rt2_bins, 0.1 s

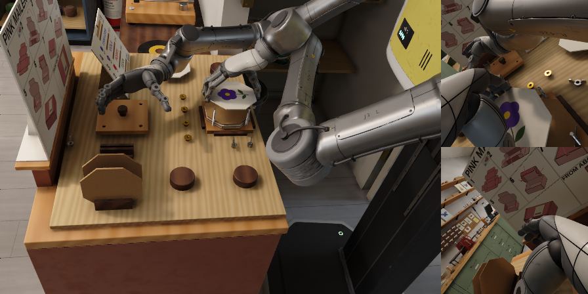R 700 -39 145, -10 98 -16, 99 11 0, 104, tips 7 -25 126, 25 127 125, 7 127 126, -12 128 122. L 458 -166 110, 0 -1 -100, -99 -11 0, 104, tips 8 17 129, 25 -120 130, 6 -118 132, -11 -119 128. Base. Camera 581 695 735, -10 -72 -69, -99 2 11

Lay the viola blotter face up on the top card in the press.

0 129 129 128 131 128 128 0 128 128 128 128 128 128 128 128 128 128 128 128 128 124 123 128 128 128 0 128 128 128 128 128 128 128 128 128 128 128 128 128 128 128
